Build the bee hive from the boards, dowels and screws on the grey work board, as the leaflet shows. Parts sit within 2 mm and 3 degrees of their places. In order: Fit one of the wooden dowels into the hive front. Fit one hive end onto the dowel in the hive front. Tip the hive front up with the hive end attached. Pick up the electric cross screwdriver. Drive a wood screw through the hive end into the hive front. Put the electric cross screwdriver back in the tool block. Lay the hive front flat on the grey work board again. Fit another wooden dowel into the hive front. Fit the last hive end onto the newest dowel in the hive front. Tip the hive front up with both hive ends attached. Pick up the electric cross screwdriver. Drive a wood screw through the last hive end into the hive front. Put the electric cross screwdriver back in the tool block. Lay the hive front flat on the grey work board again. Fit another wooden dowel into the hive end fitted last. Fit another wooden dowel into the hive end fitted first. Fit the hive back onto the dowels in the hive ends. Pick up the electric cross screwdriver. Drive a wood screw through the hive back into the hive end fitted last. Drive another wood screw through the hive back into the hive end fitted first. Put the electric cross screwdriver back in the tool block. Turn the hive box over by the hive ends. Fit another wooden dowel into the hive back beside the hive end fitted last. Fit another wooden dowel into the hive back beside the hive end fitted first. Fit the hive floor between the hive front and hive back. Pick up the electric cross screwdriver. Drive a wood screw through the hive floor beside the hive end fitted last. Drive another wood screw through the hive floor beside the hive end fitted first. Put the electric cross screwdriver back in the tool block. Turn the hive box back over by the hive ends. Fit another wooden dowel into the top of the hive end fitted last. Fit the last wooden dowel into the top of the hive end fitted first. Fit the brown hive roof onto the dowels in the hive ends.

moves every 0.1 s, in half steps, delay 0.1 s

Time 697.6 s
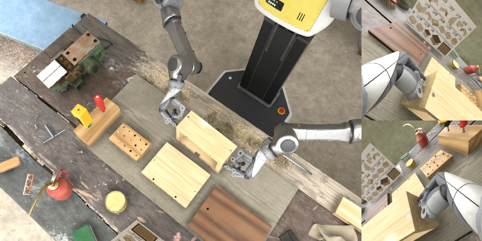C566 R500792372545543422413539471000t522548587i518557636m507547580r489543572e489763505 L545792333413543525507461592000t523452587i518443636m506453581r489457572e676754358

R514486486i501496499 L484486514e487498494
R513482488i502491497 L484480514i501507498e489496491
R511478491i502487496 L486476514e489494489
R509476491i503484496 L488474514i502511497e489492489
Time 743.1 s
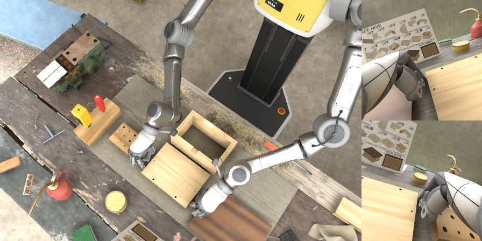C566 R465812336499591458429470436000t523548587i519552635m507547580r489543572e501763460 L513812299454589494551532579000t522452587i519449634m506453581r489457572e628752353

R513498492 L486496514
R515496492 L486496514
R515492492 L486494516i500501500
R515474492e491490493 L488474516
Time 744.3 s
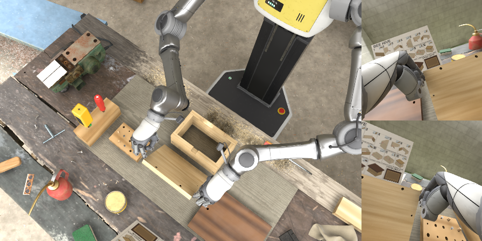C566 R470788341498591458429469437000t523548587i518557636m507547580r489543572e492759467 L517788305455589492550533580000t522452587i518444636m506453581r489457572e639739341

R544456530 L517456552
R540450527i502491497 L514452549i502509497
R537440521i502489496 L512440543
R538434515i502489496 L511430537e514460482
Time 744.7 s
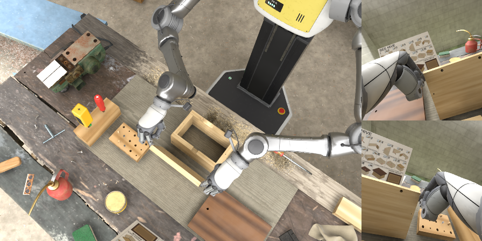C566 R476778349498591458429469437000t523548587i518555635m507547580r489543572e488759473 L522778312455589492550533580000t522452587i518446635m506453581r489457572e647735339

R544434512i502489496 L515432534i501508497e516458482
R553456519 L524456541e521476491
R558482527 L531480548i502509497e526496501
R554494527i502490496 L525492549e521504503
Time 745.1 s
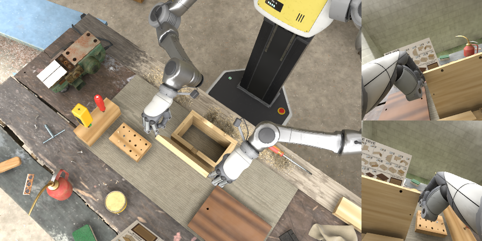C566 R482766354498591458429469437000t523548587i518552635m507547580r489543572e487757474 L529767317455589492550533580000t522452587i518447635m506453581r489457572e653727336

R546496524 L516494546
R542498525 L512496549
R542498529e506508513 L515496553i501508497
R547496534e506508517 L517494556
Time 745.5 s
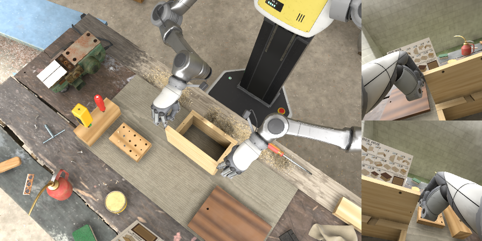C566 R489766361498591458429469437000t523548587i518552635m507547580r489543572e488760479 L536766324455589492550533580000t522452587i519448634m506453581r489457572e660728337

R549496536e510512517 L522494560
R551502538e513518519 L524500561
R551508538e515520520 L522506560
R549516536i502488495e519520524 L520512558
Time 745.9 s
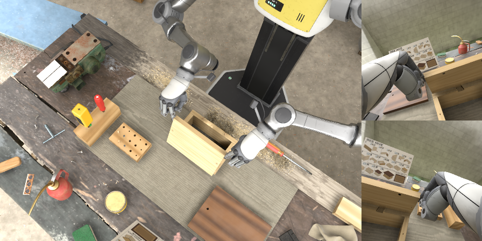C566 R497766371497591458429469437000t523548587i518553635m507547580r489543572e490764487 L544767334455589492550533580000t522452587i519449634m506453581r489457572e666731339

R547518532e519518524 L517518556i501507497
R539516523 L510516545
R530510510i502487495 L502508534i501507498
R522504499
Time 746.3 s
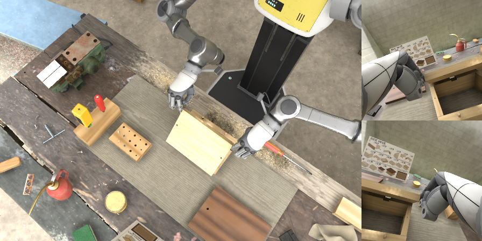C566 R503770378497591458429469437000t523548587i518554635m507547580r489543572e493767491 L549770341455589492550533580000t522453587i519450634m506453581r489457572e670733341

R518500496i503486495
hold
Ri502487495 L488496518i502509497
Li502510496
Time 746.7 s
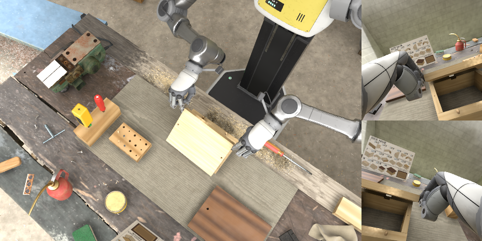C566 R503771379497591458428469437000t523548587i521551634m507547580r489543572e493767492 L550771342455589492550533580000t522452587i518446635m506453581r489457572e670734342

Li502511496
hold
Ri502490496 Li502511496
hold
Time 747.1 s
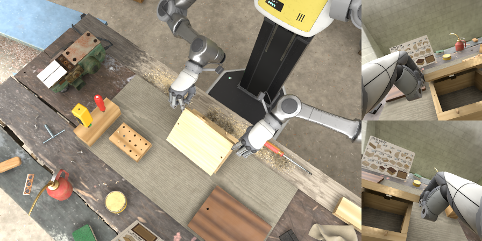C566 R503770379498591458429469437000t522548587i519550634m507547580r489543572e493767492 L550771342455589492550533580000t522452587i518447635m506453581r489457572e670734342

Ri502491496
hold
R520502497 L491498521
R529508506i501490496 L500506532
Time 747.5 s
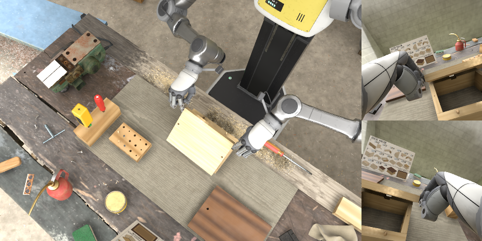C566 R503771379498591458429469437000t523548587i519552634m507547580r489543572e493767493 L550771342455589492551533580000t522452587i519449634m506453581r489457572e671734342

R534514514 L508512543e503518510
R537516517 L512514547e505516509
R537520517 L510516543
R532524514 L505522538
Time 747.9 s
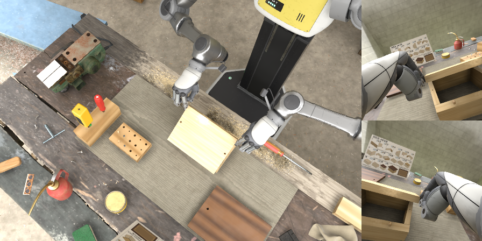C566 R507774383497591458429469437000t523548587i518552635m507547580r489543572e496769496 L554774347455589492550533580000t522452587i519449634m506453581r489457572e673736344

R527528509 L500528534i502508497
R527530507 L500532530
R527528505 L498530529
R525524503e509506507 L495524527i501507497
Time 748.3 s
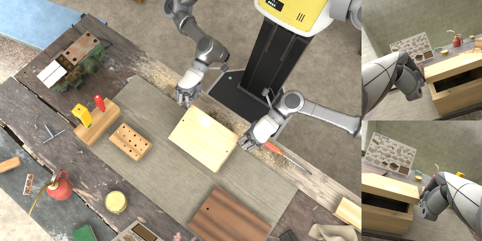C566 R510781387498591458429469437000t523548587i518552635m507547580r489543572e500772502 L557781351455589492551533580000t522452587i519449634m506453581r489457572e676741348

R522520499 L493520523
R520516497 L491518521i501506498
R518510496i502489496 L490512519i501508497
R517504494
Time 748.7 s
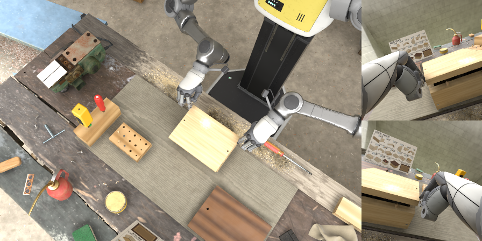C566 R511785388498591458429469437000t523548587i518552634m507547580r489543572e501773505 L558785352455589492551533580000t522453587i519449634m506453581r489457572e677744350

Li501506498
hold
hold
R518496496 L488496520i501505498
L491494521
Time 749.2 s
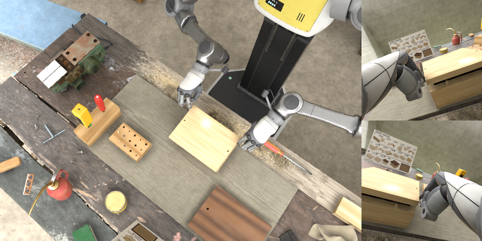C566 R511785388498591458429469437000t523548587i519552634m507547580r489543572e501773505 L558785352455589492551533580000t522453587i519449634m506453581r489457572e678744350

R518498498 L491494523i501505498e490502497
R520500499 L491496525i501506498
R518504498 L491502523
R518508496 L490506519
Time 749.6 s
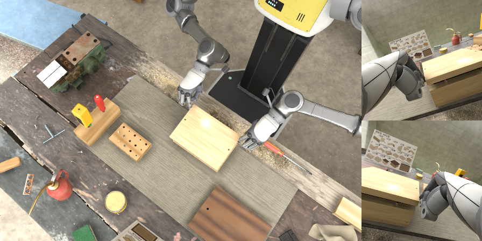C566 R511786389498591458429469437000t523548587i518552635m507547580r489543572e501773506 L559785354455589492551533580000t522453587i519448634m506453581r489457572e678744350

L488504518i501505498
hold
L486498516i501505498
Li501503498
hold
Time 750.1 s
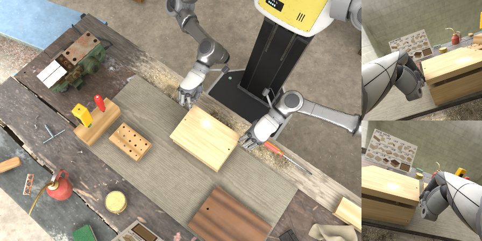C566 R511787389498591458429469437000t523548587i518552635m507547580r489543572e502773506 L559786354455589492551533580000t522453587i519449634m506453581r489457572e678744351

Ri502488495
Li500502499
R515500492 Li500501499
R517502494 L488500516i500500499
R517504494 L488502516
R517504494 L488504516i500499500
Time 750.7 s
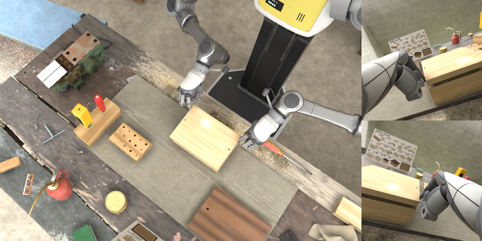C566 R511787389498591458429469437000t523548587i518552635m507547580r489543572e502773507 L559787354455589492551532580000t522453587i519449634m506453581r489457572e678744351

R517506494 L488506516i500499500
R517506494 L488506516i500498500
R517506494i502487495 L488506516i500497501
hold
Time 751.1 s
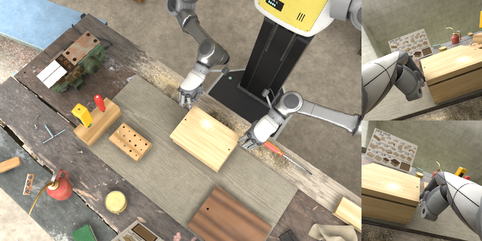C566 R512789389497591458429469437000t523548587i518553635m507547580r489543572e503774507 L559788355455589492551533580000t522453587i518448635m506453581r489457572e679745352

Li500497501
R515504492i503486494 Li500498500
hold
R513504494 L487502512
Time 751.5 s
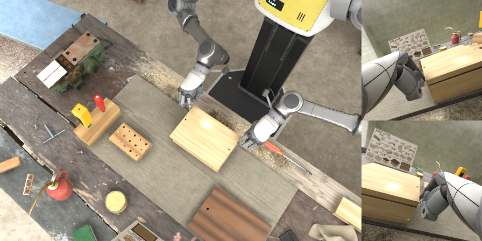C566 R511789389497591458429469437000t523548587i520552635m507547580r489543572e503774507 L560788355455589492551533580000t522452587i518446635m506453581r489457572e679746352

R512502498i500487494 L493502507i500499500
R507500505 L500500502
R497496510i499494497 L510494499e511486494
R488486514i500496498 L513484494e513478490
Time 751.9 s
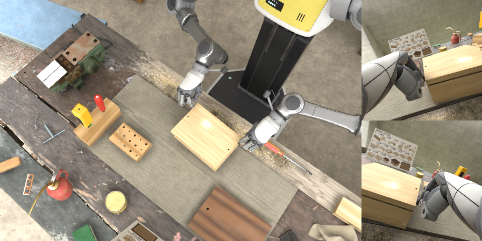C566 R511789390499591458429469436000t522548587i522540630m507547580r489543572e502773509 L560788354454589493551532580000t522452587i518447635m506453581r489457572e680745352

R489464511i498502501e476484499 L511460494e510470485
R497448506500498500500i499506503 L504446499498504500500i500499500e501466480
R504452499498488502500i499508503 L491452509496514499500
R511464492497478504500i499506503 L478470517494524499500i500499500
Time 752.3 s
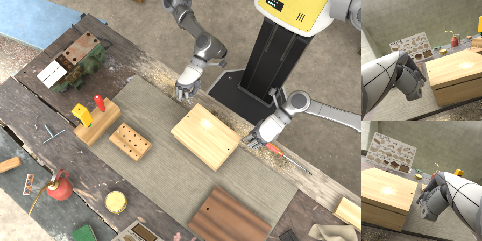C566 R510780391500590457432469434000t522547587i520548633m507547580r489543572e497769509 L561779353454589494555533577000t522453587i519450634m506453581r489457572e682737348

R515478490497472504500 L472486520490530499500i500499500
R517490490497468504500 L475500521490532501500i500499500
R519498489495466505500i499502501 L484522514494520501500
R519506491494470503500 L495534507498508500500i500499500
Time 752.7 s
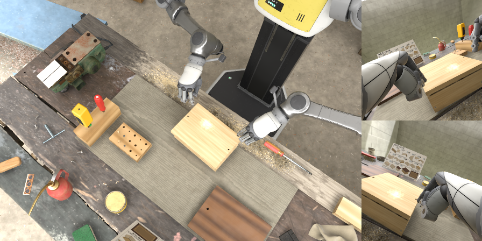C566 R513778388506589455450464421000t523548587i519551634m507547580r489543572e490764510 L556780357454589498569538562000t522453587i519451633m506453581r489457572e680736346

R511522494496480501500 L501522504
R504534499e501498510 L500508502
R502532502 L500510502i500499500
R500524502 L500516502e498504502
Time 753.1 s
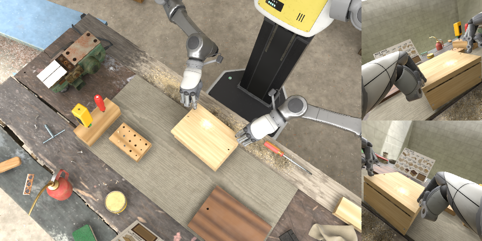C566 R515783387510589455457463418000t523548587i519551634m507547580r489543572e489763512 L556783357454589498569538561000t522453587i519451633m506453581r489457572e680738347

R500520502 L500520502
R500522502 L502522502
R500528502i500501500 L500528502
R500532500502500500500i500501500 L500532500i499499501
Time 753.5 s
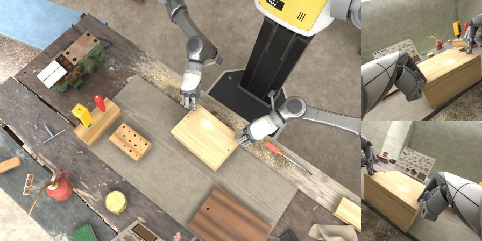C566 R515786388510588454457462418000t523548587i519551634m507547580r489543572e491764514 L556786357453588498569539561000t522453587i519451634m506453581r489457572e680739348

R498532498i500502501 L500532498
R498534498 L498534498i499498501
R497526496i499502501 L497528496i499498500
R497514494i499500500 L495516495i499500500
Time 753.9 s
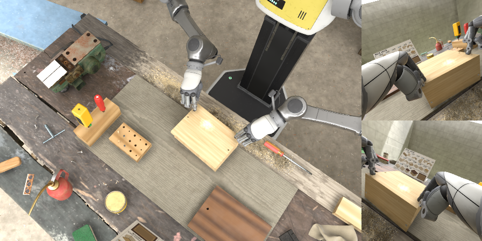C566 R516786389509588453458460418000t523548587i519555635m507547580r489543572e492764515 L556786358452588497569540561000t522452587i518447635m506453581r489457572e680740349

R497496492i500497499 L495500493
R492478497 L501480492i499497501e500474484
R474458516i500498499 L522458481i499499500e521448479
R462444535 L543446474i500501500
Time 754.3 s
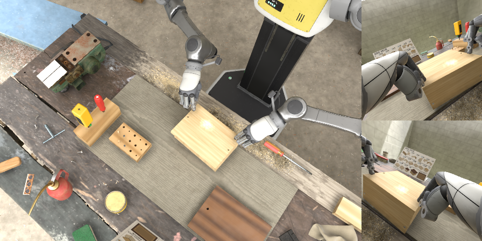C566 R512782388510589455457463418000t523548587i519552634m507547580r489543572e488762515 L557782355454589498569538562000t522452587i518447635m506453581r489457572e682735346

R468456536 L542456478
R481474525 L526474486
R489490509i500501501 L511490491
Re492490499
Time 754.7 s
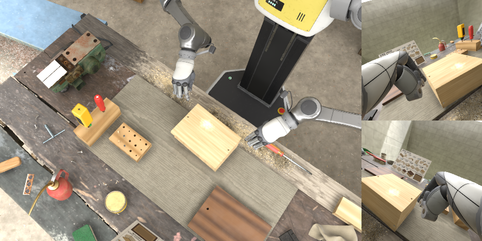C566 R508776394510589455457463418000t523548587i519551634m507547580r489543572e484756519 L564776351453588498569538561000t522452587i519448635m506453581r489457572e688727346

L500500500
hold
hold
hold
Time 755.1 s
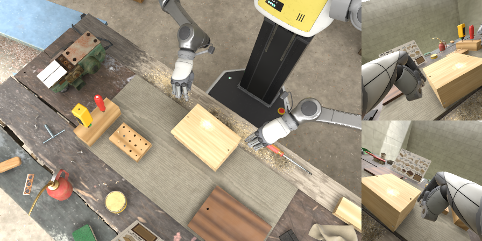C566 R507776394510589455457463418000t523548587i519552635m507547580r489543572e483754520 L563776351453588498569538562000t522452587i519448635m506453581r489457572e689727346

R502500502 L502500502
R502502502 L502502502
hold
hold
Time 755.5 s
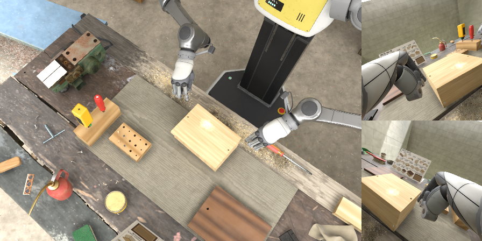C566 R507776394510589455457463418000t523548587i519552635m507547580r489543572e483755520 L564776351453588498569538562000t522452587i519448635m506453581r489457572e689727346

R494496501 L501498504502498500500
R461486493506502501500 L497498506508490503500
R425476486510504503500 L493500509517480506500
R407472484512506502500 L491500509519476508500
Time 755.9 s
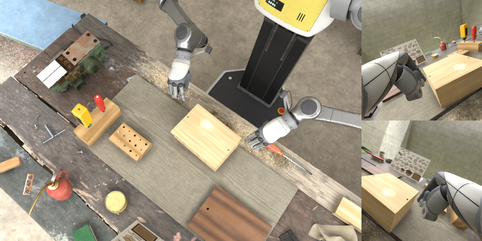C566 R502774392509590457457465417000t523548587i519552635m507547580r489543572e481752519 L563776352452588500565536567000t522452587i519448635m506453581r489457572e689728346

R405472484514506500500 L491500511519474508500
R407468484514506502500e448420475 L493498511519474508500e481534509
R407468482514506502500 L493500511519474508500e481532509
R407470482512506502500 L493500511519474508500
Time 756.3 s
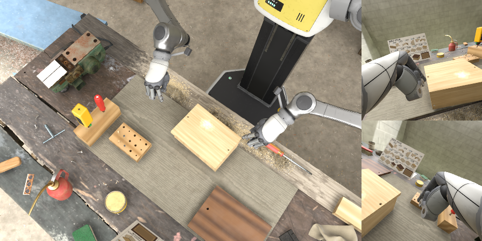C566 R478768388507594468453474416000t523548587i519552635m507547580r489543572e467732513 L561776354446584504547526584000t522452587i519448635m506453581r489457572e685737349

R407470482512504502500 L493498511519476508500
R407470484514504502500 L493498511519476508500
R407468484514506502500 L491502511519474508500
R407468482513506504500 L493512511517476506500
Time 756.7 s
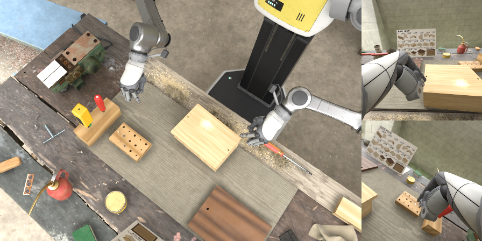C566 R457762384505597478450483415000t523548587i519552635m507547580r489543572e461719507 L559776356440580506529514595000t522452587i519448635m506453581r489457572e681746353

R409470482513506504500 L495520509515480504500e480534517
R409470482512506502500 L497522506508488503500e489520509
R407468482512506502500 L500518502e497510506
R409468482513506504500 L502510502
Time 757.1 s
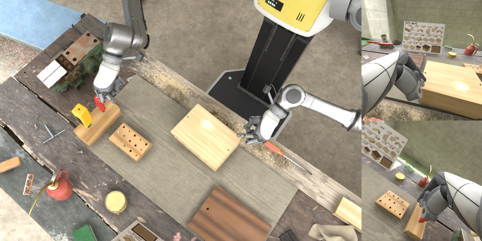C566 R436756381503599487447491416000t523548587i519552635m507547580r489543572e458709498 L557781357438578505519508598000t522452587i519448635m506453581r489457572e678751356

R411470481515506504500
R409470482515506504500
R413472483513506504500
R436478488508504503500 L502498500
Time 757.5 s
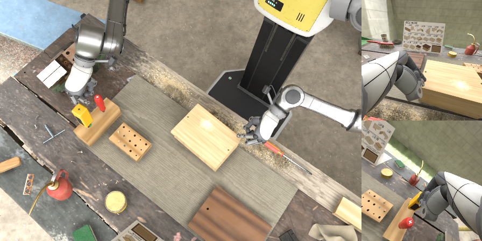C566 R416750377502600497444499417000t523548587i519552635m507547580r489543572e458703484 L558781357438578505519508598000t522452587i519448635m506453581r489457572e678752357

R463486493504502503500
R486494498
hold
R503498504
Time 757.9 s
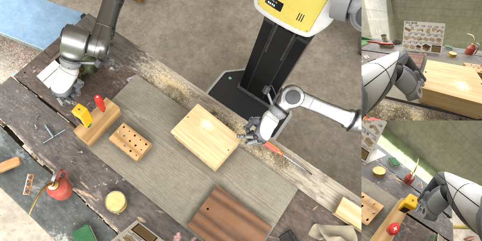C566 R411749376501600499443500418000t523548587i519552635m507547580r489543572e459702480 L558781357438578505519508598000t522452587i519448635m506453581r489457572e678751356

hold
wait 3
L502498500
hold
hold
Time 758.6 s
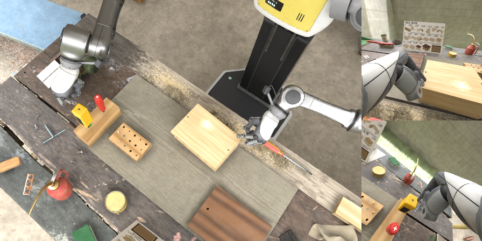C566 R411749376500600499443500418000t523548587i519552635m507547580r489543572e459702480 L558781357438578505519508598000t522452587i519448635m506453581r489457572e678751356

hold
Rt500500502i499503501m500500501
Rt498498519i499518504m499501512
Rt493481541i501534505m498510534
Rt489457544i504545502m499540550
Rt489446527i505543497m501556542
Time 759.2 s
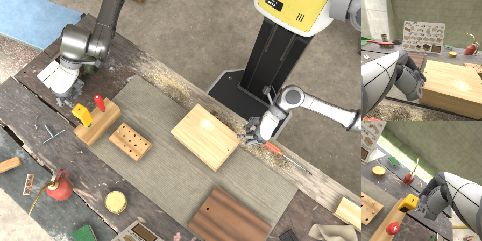C566 R411749376500600499443500418006t518540617i518575639m506551604r489543572e459702480 L558781357438578505519508598000t522452587i519448635m506453581r489457572e678751356

Rt493461507i506529495m502549519
Rt497481498m502531503
Rt499493498i503504499m500514499
Rm500507500
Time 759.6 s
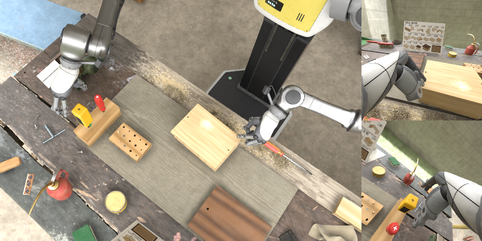C566 R411749376500600499443500418102t509492633i525609636m507610635r489543572e459702480 L558781357438578505519508598000t522452587i519448635m506453581r489457572e678751356

hold
Rt501506501i500498500m500495500
Rt502510501i500494500m500491500
Rt502512501i500491500m500489500
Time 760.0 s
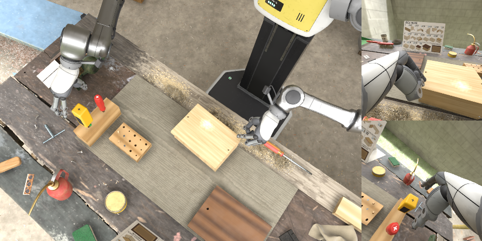C566 R411749376500600499443500418096t510496634i525608636m507608635r489543572e459702480 L558781357438578505519508598000t522452587i519448635m506453581r489457572e678751356

Rt502511500i500490500m500489500
Rt502510500i500490500m500489500
Rt501504500i500490500m500489500
Rt501505500i500496500m500495500
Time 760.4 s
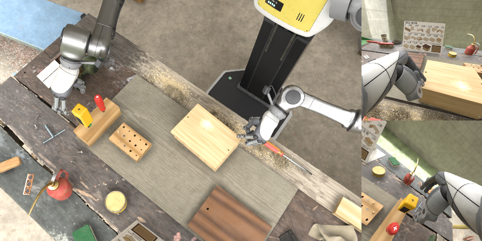C566 R411749376500600499443500418070t512508634i526595635m507594635r489543572e459702480 L558781357438578505519508598000t522452587i519448635m506453581r489457572e678751356

Rt501504500i500495500m500496500
Rt500504500i500498500r500500499
Rt501515499i500492500m500492499r500501497
Rt500501500i500499500m500499500r501500500
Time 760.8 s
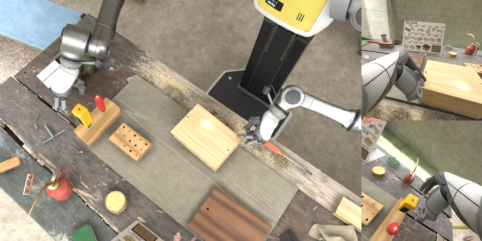C566 R411749376500600499443500418062t512512634i525591635m507590635r489543571e459702480 L558781357438578505519508598000t522452587i519448635m506453581r489457572e678751356

Ri500499500r500500501
R505502495500498502500 L502506500
R510512485501496504500 L502516500
R512528482501496504500m500501500 L502520500
